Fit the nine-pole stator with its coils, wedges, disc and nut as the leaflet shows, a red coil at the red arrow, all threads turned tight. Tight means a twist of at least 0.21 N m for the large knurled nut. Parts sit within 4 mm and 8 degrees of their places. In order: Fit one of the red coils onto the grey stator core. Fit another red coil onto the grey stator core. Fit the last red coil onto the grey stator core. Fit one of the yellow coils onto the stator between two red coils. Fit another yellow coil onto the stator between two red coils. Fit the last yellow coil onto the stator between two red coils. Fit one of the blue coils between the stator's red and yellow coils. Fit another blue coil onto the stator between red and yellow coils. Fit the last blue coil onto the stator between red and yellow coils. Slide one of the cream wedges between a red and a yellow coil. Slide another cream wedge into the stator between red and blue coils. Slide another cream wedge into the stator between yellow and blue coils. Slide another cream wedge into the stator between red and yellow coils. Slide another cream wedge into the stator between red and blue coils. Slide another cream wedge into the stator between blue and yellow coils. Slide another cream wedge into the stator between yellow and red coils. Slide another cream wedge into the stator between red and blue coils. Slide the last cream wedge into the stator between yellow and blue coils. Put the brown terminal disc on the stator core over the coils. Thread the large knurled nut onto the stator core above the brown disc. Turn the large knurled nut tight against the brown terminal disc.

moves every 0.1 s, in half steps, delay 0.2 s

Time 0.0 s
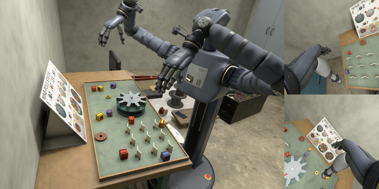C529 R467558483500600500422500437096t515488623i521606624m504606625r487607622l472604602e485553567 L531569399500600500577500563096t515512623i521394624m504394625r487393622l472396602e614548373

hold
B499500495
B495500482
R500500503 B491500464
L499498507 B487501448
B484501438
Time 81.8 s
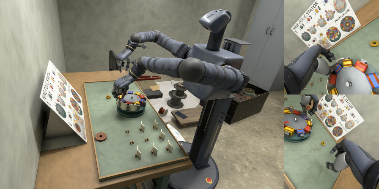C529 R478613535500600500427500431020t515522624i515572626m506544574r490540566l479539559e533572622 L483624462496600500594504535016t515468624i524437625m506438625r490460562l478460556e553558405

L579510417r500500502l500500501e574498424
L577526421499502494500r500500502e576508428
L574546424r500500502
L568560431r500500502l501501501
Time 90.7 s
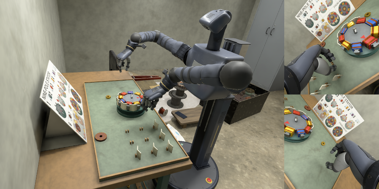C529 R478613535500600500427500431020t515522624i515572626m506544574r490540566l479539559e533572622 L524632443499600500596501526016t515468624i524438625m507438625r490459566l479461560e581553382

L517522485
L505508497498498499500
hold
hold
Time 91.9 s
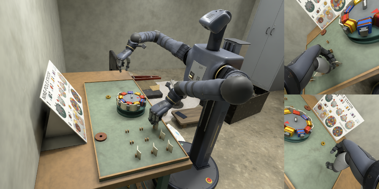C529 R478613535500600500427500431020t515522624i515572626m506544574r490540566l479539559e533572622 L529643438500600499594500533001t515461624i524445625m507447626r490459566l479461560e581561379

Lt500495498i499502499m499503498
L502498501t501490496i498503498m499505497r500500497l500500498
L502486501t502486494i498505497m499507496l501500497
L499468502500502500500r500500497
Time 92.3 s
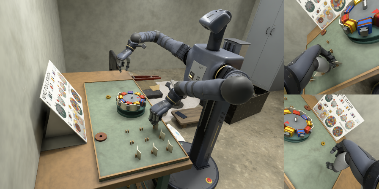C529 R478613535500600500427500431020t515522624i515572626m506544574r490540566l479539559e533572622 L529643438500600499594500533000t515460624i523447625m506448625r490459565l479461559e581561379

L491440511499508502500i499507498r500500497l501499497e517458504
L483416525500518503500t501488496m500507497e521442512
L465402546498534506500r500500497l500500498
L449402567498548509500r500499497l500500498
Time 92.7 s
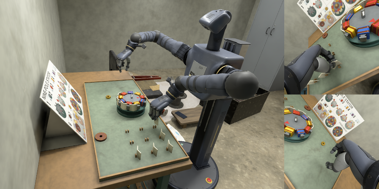C529 R478613534500600500427500431020t515522624i515572626m506544574r490540566l479539559e533572622 L527631441499600499596501527000t515459624i523447625m506448625r490459561l479460555e584553380

L440420578500556510500
L437444578501558511500t501487495i499505497r500499497l500499498e476482524
L436470580503560513500e461500523
L436490580504560514500e451512522
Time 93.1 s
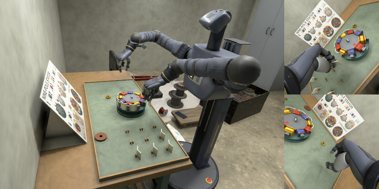C529 R478613535500600500427500431020t515522624i515572626m506544574r490540566l479539559e533572622 L515614457492600500599508488000t515460624i524448625m507448625r490459558l479460553e582545386

L435500578507560513500r500499499l500499499e447518524
L436504577508558512500e447516531
L440506572508556509500e445522533
L443504567508552509500e443540529
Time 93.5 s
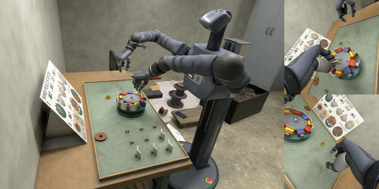C529 R478613534500600500427500431020t515522624i515572626m506544574r490540566l479539559e533572622 L501613474485598509583518447000t515459624i524447625m507448625r490458556l478459551e571547392

L445514566508548509500e437586518
L446532561509548508500
L457544547509538505500
L475538528506524505500
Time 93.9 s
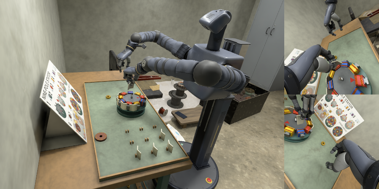C529 R478613535500600500427500431020t515522624i515572626m506544574r490540566l479539559e533572622 L489615490485597520557525422000t515459624i524447625m507448625r490458556l478459551e557563398

L490524512502512504500
L499510504
hold
hold
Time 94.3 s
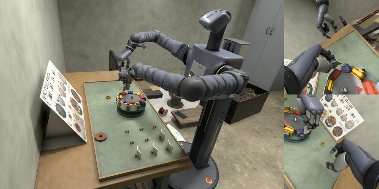C529 R478613535500600500427500431020t515522624i515572626m506544574r490540566l479539559e533572622 L486621494486596524547528416000t515459624i524447625m507448625r490458556l478459551e553574400

hold
L501504498498506506500
L503508497495510509500
L503508497498508506500
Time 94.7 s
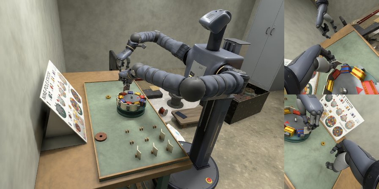C529 R478613535500600500427500431020t515522624i515572626m506544574r490540566l479539559e533572622 L486621494485596524545528415000t515459624i524447625m507448625r490458556l478459551e553574400

L501508498
hold
L500502500
L501502498
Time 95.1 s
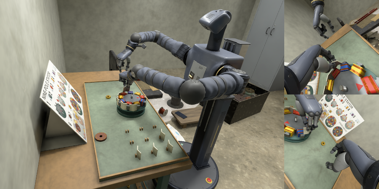C529 R478613535500600500427500431020t515522624i515572626m506544574r490540566l479539559e533572622 L486623493483596523541529414000t515459624i524447625m507448625r490458556l478459551e553576400

L501504498497500500500
L497506503489500494500
L495506509482500491500
L495502509486500492500
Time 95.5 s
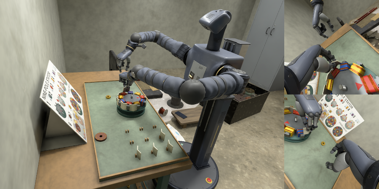C529 R478613534500600500427500431020t515522624i515572626m506544574r490540566l479539559e533572622 L486624493484597520542525413000t515459624i524447625m507448625r490458556l478459551e552575401

hold
hold
hold
Lm498508496r499499499l500499499
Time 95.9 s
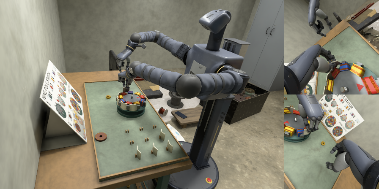C529 R478613535500600500427500431020t515522624i515572626m506544574r490540566l479539559e533572622 L486624494488598514543518411000t515459624i524447625m507448625r490458556l478459551e550573404

L500502503497500500500
L499506504491500495500
L496510505486500492500e483480530
L495518506486500492500
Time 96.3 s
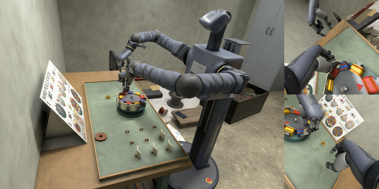C529 R478613535500600500427500431020t515522624i515572626m506544574r490540566l479539559e533572622 L486625494489599511543515411000t515459624i524447625m505449625r489457555l478458551e549572406

L498522506489500494500
L499522502
L498516499
L501510498
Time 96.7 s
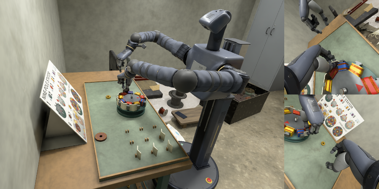C529 R478613535500600500427500431020t515522624i515572626m506544574r490540566l479539559e533572622 L485629495494600504543506410000t515459624i524447625m505449625r489457555l478458550e547571410

L500506500
L500504500
hold
hold
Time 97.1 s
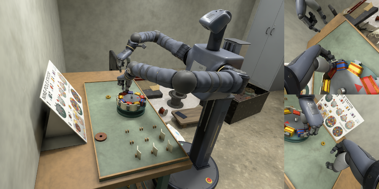C529 R478613535500600500427500431020t515522624i515572626m506544574r490540566l479539559e533572622 L485631495494600504543506410000t515459624i524447625m505449625r489457555l478458550e547572410

Lt501491497i499504499m500505497
L500502500t500497499i500501500m500502499
Lt500501500i500499500m500499500
L500500500t500502500i500498500m500498500
